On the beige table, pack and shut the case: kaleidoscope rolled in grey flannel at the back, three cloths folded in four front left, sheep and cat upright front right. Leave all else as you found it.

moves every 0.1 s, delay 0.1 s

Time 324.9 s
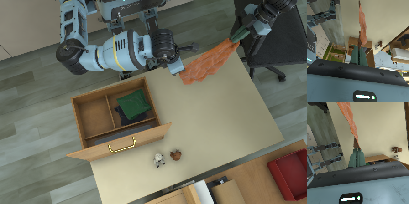C570 R528731367530595509532499405002e440704364 L578721391450585482532499405002e624696473

R492493507498498509500 L496515505501498500500
R494494505499499507500 L497511504
L498506502501499500500
hold
L500500500500500500500
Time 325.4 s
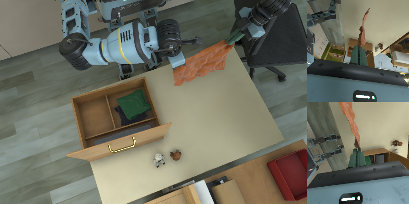C570 R526729369520598507534500406002e443700366 L576726393451585482535500406002e625699474

R500500500 L501499500
hold
hold
L500500500
hold
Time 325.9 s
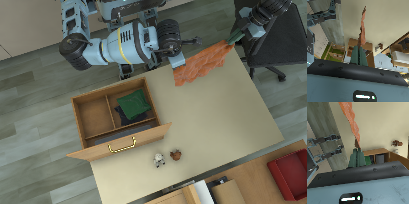C570 R526729369520598507534500406002e443700366 L576726393450585482534500406002e625699474

hold
hold
hold
hold
hold
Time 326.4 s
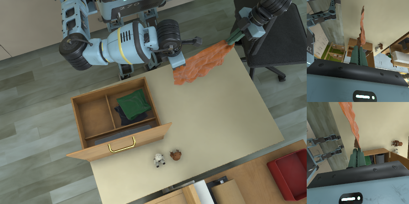C570 R526729369520598507534500406002e443700366 L576726393450585482534500406002e625699474

hold
hold
hold
hold
hold
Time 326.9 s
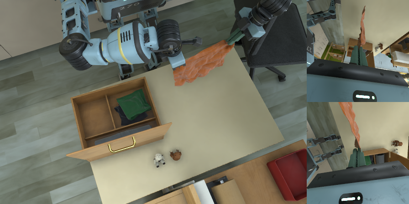C570 R526729369520598507534500406002e443700366 L576726393450585482534500406002e625699474

hold
R497500507500499501500 L499501505501500500500e500497505
R493501516501499502500 L496501512503500500500
R490502525502500504500e495498500 L493502519504500500500
R488504531503500505500e495497500 L491503524504500500500
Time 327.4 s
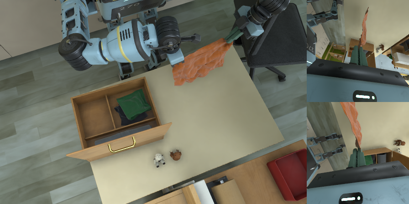C570 R523729375517598509534503406002e442699366 L574727397450585485534503406002e625698477

R487505532504500505500e496498500 L491505527505500500500
R487506533504500505500 L490506528506500500500
R486508533504500504500 L489508530506500500500
R486507533505499503500 L489507532505501500500
R486510534505499502500 L488509534505501500500
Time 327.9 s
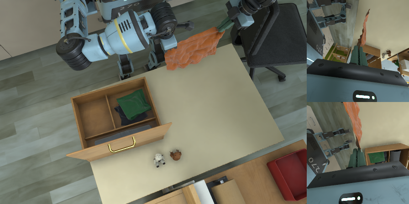C570 R516733394509598516534512407002e440700365 L568730413450586493534512407002e627701485

R487511534505500502500e496503499 L488510534505500499500
R488513530505500502500 L489513531505500499500
R489517525504500502500 L491517527505501500500
R492524519503500501500 L493523521
R494531514 L495530515502500501500
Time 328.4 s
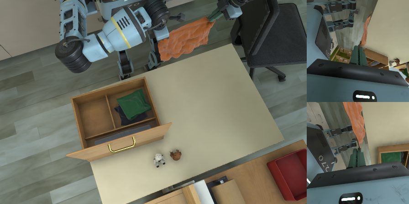C570 R510742409507597523533519408002e439704364 L562739429450587500534519408002e628707494

R498533503502500501500 L499534504502500500500e501507505
R503532491 L504533492
R507526481 L508525482
R509517476 L511517477
R512511470 L513512471
